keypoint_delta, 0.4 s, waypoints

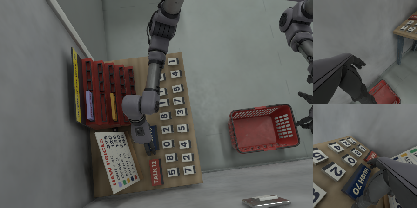R -40 1082 102, 7 100 3, 20 1 -98, 96, tips 15 -7 125, 28 128 112, 5 128 120, -11 33 67, -26 32 63. L 548 915 185, -6 98 18, 3 -18 98, 96, tips 15 12 123, 26 -105 124, 5 -106 125, -16 -106 122, -40 -102 103. Base. Camera 1101, 0 98 22, 100 0 0

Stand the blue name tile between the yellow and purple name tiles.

R500505499499499500499499500t500503500i500500500m500496501r500500500l500500500 L500500500
